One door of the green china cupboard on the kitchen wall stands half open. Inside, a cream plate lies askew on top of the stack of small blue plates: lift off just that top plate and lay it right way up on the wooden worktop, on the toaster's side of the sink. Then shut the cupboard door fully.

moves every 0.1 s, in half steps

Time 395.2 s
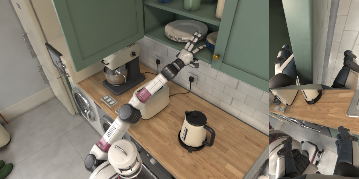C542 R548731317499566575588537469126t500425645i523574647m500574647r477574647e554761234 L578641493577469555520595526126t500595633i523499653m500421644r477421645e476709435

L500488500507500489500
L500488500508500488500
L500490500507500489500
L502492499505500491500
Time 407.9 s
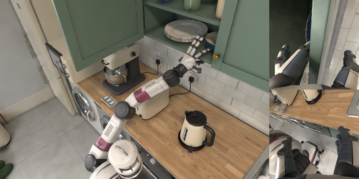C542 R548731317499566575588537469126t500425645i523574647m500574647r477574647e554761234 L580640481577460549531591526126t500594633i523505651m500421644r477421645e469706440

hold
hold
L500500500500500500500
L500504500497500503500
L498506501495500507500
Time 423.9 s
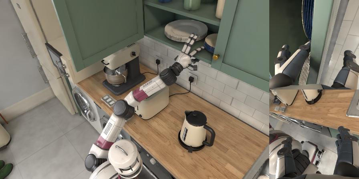C542 R548731317499566575588537469126t500425645i523574647m500574647r477574647e554761234 L574640486574460553532592525126t500594633i523504651m500421644r477421645e467710445

L499496477499504498500
L502498483e501504502
L504504492e503508503
L504506499
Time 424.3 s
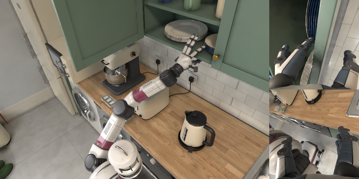C542 R548731317499566575588537469126t500425645i523574647m500574647r477574647e554761234 L575640483575460553533592523126t500594633i523491656m500421644r477421645e467710446

L500500497500502500500
hold
R500500500
L499500498
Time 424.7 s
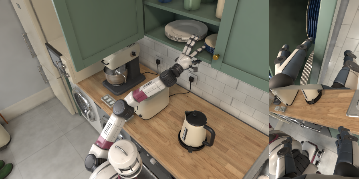C542 R548731317499566575588537469126t500425645i523574647m500574647r477574647e554761234 L575640483575460552533592523126t500594633i523491656m500421644r477421645e467710446

L487498485498500510500e488496505
L473496470496502521500e475488507
L465494461496504524500e472484507
L468494461496504524500e477484501
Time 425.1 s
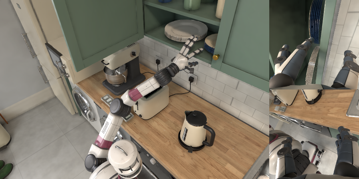C542 R548731317499566575588537469126t500425645i523574647m500574647r477574647e554761234 L569639476581472552520596521126t500595633i523491656m500421644r477421645e463708447

L483498476497502515500e490490498
hold
L501502502
hold
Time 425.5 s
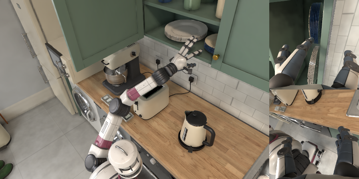C542 R548731317499566575588537469126t500425645i523574647m500574647r477574647e554761234 L568639475582476551516597520126t500594633i523491656m500421644r477421645e462707447

hold
hold
L500500500
L499500498
hold
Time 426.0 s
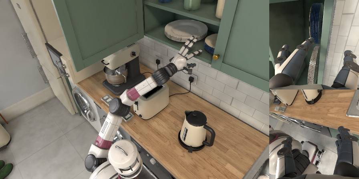C542 R548731317499566575588537469126t500425645i523574647m500574647r477574647e554761234 L568639474582476551516597520126t500594633i523491656m500421644r477421645e462707447

hold
hold
L501502502
R500498500
R499496498 L501502502
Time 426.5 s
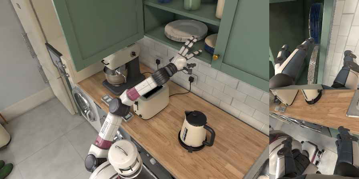C542 R548731317499566575588537469126t500425645i523574647m500574647r477574647e554761234 L568639474582476551516597520126t500594633i523491656m500421644r477421645e461707447

R499492498e497492497 Le498496501
R499488498e493488495
R497486500502500499500e493486495 L499500498e493492501
R499486498e495484497 Le493492501
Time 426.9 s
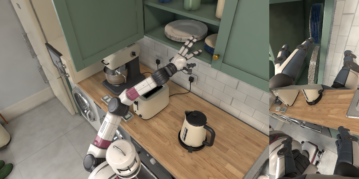C542 R547728317499565576588537469126t500425645i523574647m500574647r477574647e554759233 L567639474582476551516597520126t500594633i523491656m500421644r477421645e460706447

R500482500e495480494 L505506503e493492501
R499476498e492474494 Le490488500
R499474498e491472492 Le489486499
R500474500e490470490 L503506503e488486502
